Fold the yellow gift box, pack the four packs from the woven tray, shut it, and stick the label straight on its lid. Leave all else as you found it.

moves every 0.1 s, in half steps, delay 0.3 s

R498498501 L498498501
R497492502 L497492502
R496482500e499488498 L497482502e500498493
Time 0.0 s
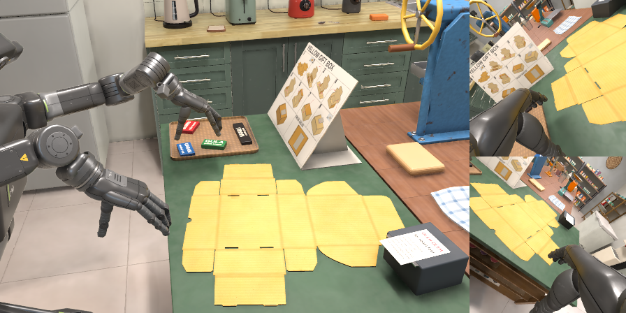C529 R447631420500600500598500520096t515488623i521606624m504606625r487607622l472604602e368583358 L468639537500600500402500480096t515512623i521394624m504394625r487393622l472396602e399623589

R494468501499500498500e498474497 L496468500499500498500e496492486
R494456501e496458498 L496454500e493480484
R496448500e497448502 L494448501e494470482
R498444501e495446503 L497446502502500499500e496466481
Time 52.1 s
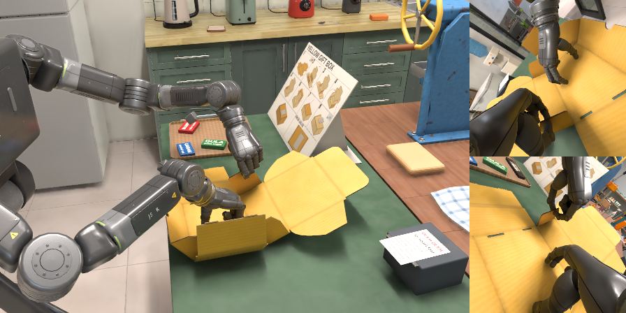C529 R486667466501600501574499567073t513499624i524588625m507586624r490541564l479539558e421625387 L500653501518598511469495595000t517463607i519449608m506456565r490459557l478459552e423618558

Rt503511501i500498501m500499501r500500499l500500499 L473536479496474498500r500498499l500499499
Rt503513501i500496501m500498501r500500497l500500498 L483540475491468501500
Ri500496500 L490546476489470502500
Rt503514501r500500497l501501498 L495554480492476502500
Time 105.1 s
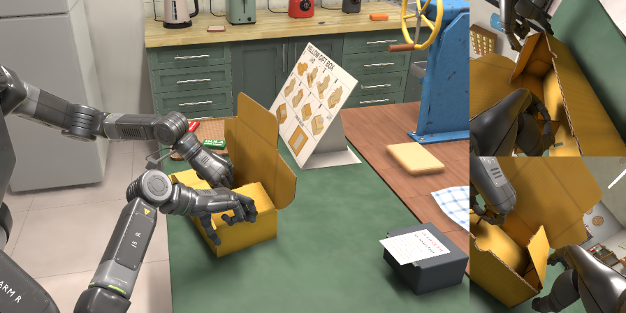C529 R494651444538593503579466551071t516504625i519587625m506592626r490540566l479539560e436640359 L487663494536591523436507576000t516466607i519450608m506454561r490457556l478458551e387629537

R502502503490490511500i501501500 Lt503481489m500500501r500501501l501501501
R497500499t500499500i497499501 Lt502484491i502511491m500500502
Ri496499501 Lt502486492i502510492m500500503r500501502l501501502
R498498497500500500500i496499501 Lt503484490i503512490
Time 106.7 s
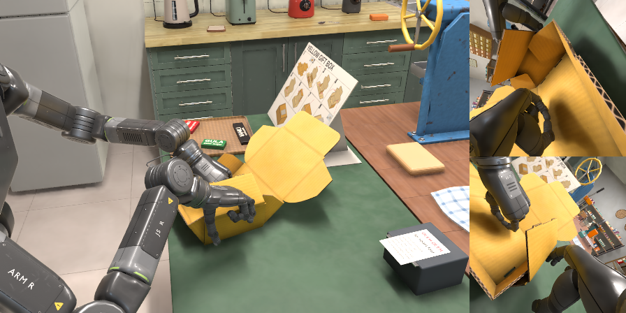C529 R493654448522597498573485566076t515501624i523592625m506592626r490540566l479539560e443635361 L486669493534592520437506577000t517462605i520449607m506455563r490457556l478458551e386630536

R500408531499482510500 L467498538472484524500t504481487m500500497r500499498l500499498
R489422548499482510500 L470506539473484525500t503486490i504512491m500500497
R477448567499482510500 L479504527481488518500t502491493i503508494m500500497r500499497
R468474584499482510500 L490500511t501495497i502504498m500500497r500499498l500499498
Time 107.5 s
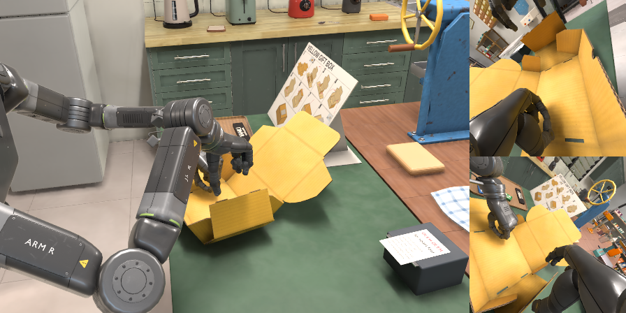C529 R492628460509600500556495583076t515501624i523592625m506592626r490540566l479539560e456619372 L475668505506600496422507562000t517460605i521450606m507456562r490457556l478458551e380625543

R481582542501484509500 Lt502489494i502509494m500501505r500501504l501501504
R488586526501490506500 Lt503481488i504517487m500500502l501500502
R493588511 Lt504479486i505518485m500499499r500500499l500500499
R497586502e480530491 L498498497t503484490i504514490m500500497
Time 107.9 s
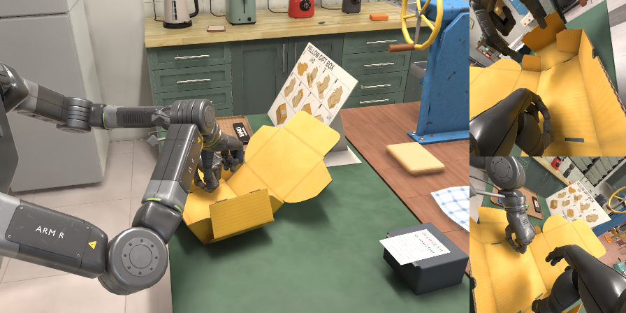C529 R486638476502600499545500589076t515501624i523592625m506592626r490540566l479539560e455620384 L475668505506600496422507562000t517461604i520448606m507456564r490458557l478459552e380625543

R498582497 L498504497t502489493i503510493m500500497r500499497l500499498
R500572496 L499514498t501494496i502507496m500500497l500499498
R498556497 L499518498t501499499i502502499m500499497r500499498l500499498
R499538498 L499520498t500503501i501498501r499499498l500499498
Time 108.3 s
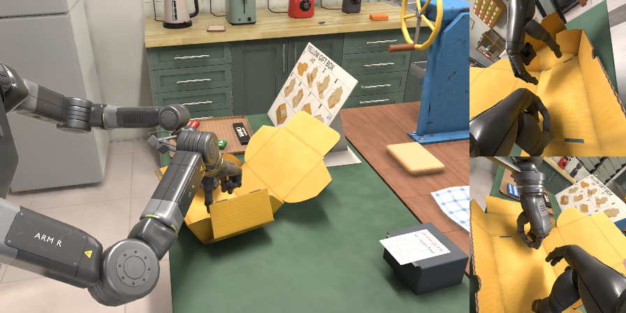C529 R485657479500600500542500591076t515501624i523592625m506592626r490540566l479539560e450626385 L475668505506600496422507562000t517459604i520449606m507456564r490458557l478459552e380625543

R501520495 L500512493500502500500t500503501i501497501m500500501r499500500l501500500
R501512486498502501500 L505506488500504500500m500501504r500501503l501501502
R505512474498506501500m501502500 L511506479501506502500t501495498i500504498m500501506r500502504l501502504
R508512463498510501500 L518504471501510502500t503485492i502513492
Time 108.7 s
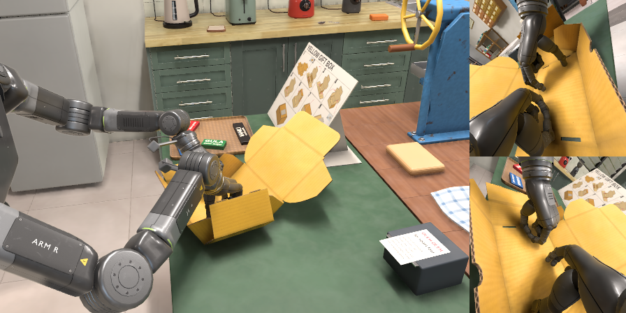C529 R485667479501600501542499591076t515501624i523592625m506591625r490540566l479539560e447630384 L475672505506600495422508562000t517461604i521449606m507455561r490456555l478458550e380627542

R512512453498514501500 L521504462500512500500t504478486i504519486m500500501r500500501l500500501
R512512449498514501500 L524504458500512500500m500499498r500499499l500499499
R510512450498514501500t500498500m500501501 L525504460501514502500r500499498l500499498
R510512454498512501500 L522506463501514502500t505478485m500499498r500499498
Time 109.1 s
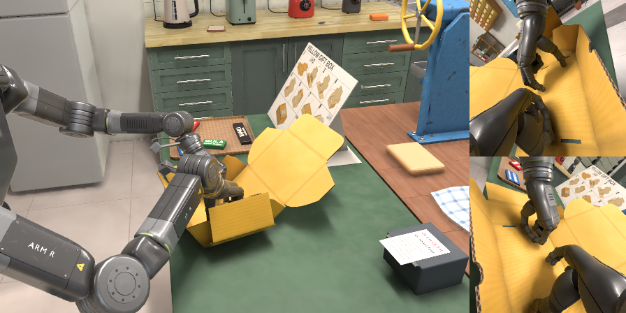C529 R486667474501600500547499589075t515503624i523592625m507592625r490540566l479539560e447631381 L478672501505600495426507567000t517461604i520450605m507456566r490458559l478460553e384627540

R508512463498510501500m499500501 L517506469502510499500i505519485m500500498
R504512472498508501500t499496500 L512504477502506499500r500500499
R502514480 L505480485508510498500t504482489i504514489m500501501r500501500l500500501
R500518488 L499442494515516494500t502494497i500501497m500501505r500502503l501501504
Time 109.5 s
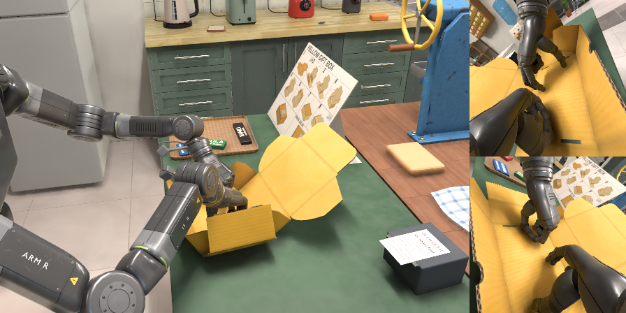C529 R488666466501600500554499584074t516503625i523592625m507593625r490540566l479539560e446633374 L482672493505600494432507573000t517460604i520450606m507455564r490457557l478459551e391628535

L501414502519520489500t501509502i498486501m499501509r500501505l501502506
L506414506522522489500t501514502i498483502m499501509r500502508l500501503
Rt499497499 L520424518522522489500t500512501m500500505r500501506l500500502
Rm499502501 L538436536522522489500t500508501m500500502r500501504l500500502
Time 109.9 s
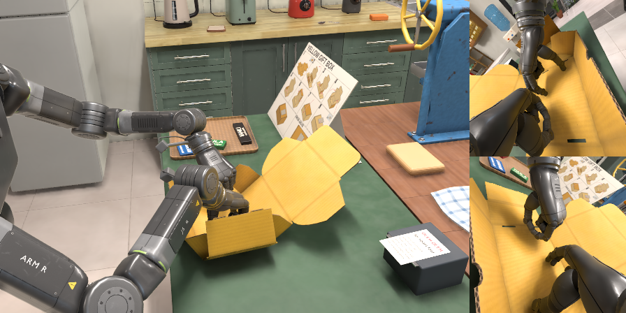C529 R489666464501600500556499583075t515502625i523592625m507592625r490540566l479539560e445633372 L483664491509600501439505579000t517459604i519449606m507456566r490459558l478459554e394626535

Rt499496499 L547444549521520488500t500503500m500500501
L551450551521520488500m500500501r500500501
L536464537516514493500l501500501
L515482514508506498500
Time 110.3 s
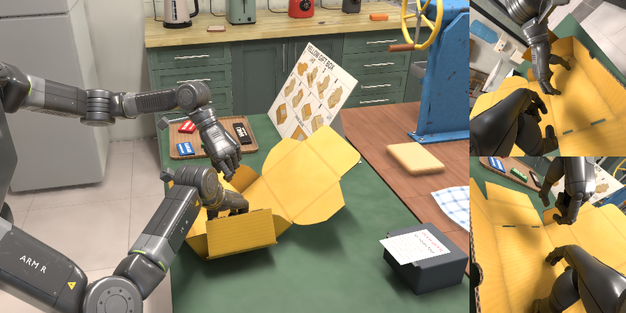C529 R489667464501600501556499583075t515502624i523592625m507592625r490540566l479539560e445633372 L489649497518597514453496588013t517473606i518433608m506457573r490460565l478460558e400618538

L503496501502502499500
Rm499503501 Ll500501501
hold
hold
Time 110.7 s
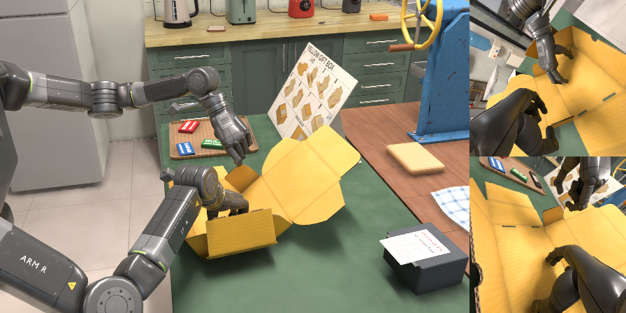C529 R489667464501600501556499583076t515501624i523592625m506591625r490540566l479539560e445634372 L495643504524595521460490591014t518474606i518433608m506457574r490460566l479460559e405612537

Rt500496500 L507512503
Rm499504501 L512528512t500499500i500502500
L512536512t500495500i500505500
L510532508i500505500
L507528503i501505500
